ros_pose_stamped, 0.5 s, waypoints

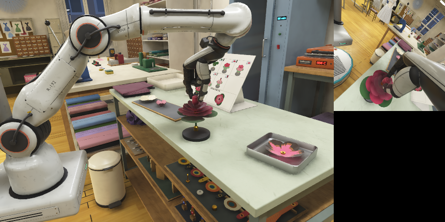R 631 74 167, -4 4 -100, -41 91 6, 11, tips 21 43 177, 22 88 178, 9 62 105, -14 57 94, -30 55 84. Base. Camera 364 -680 398, 19 92 -34, 97 -22 -6
pose: {position: {x: 0.6311, y: 0.0735, z: 0.1669}, orientation: {x: 0.210, y: -0.977, z: -0.025, w: 0.013}}
gripper: {position: 0.0109}
thumb: {thumb_x: 0.0211, thumb_y: 0.0427, thumb_z: 0.1768}
index: {index_x: 0.0221, index_y: 0.0881, index_z: 0.1780}
middle: {middle_x: 0.0091, middle_y: 0.0618, middle_z: 0.1052}
ring: {ring_x: -0.0141, ring_y: 0.0573, ring_z: 0.0937}
little: {little_x: -0.0302, little_y: 0.0553, little_z: 0.0844}
base: {forward: 0.0000, left: 0.0000, turn_left: 0.000}

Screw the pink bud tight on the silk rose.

pose: {position: {x: 0.6303, y: 0.0733, z: 0.1665}, orientation: {x: -0.100, y: -0.995, z: -0.020, w: 0.019}}
gripper: {position: 0.0000}
thumb: {thumb_x: 0.0221, thumb_y: 0.0521, thumb_z: 0.1743}
index: {index_x: 0.0231, index_y: 0.0793, index_z: 0.1763}
middle: {middle_x: 0.0091, middle_y: 0.0608, middle_z: 0.1003}
ring: {ring_x: -0.0141, ring_y: 0.0573, ring_z: 0.0897}
little: {little_x: -0.0292, little_y: 0.0553, little_z: 0.0804}
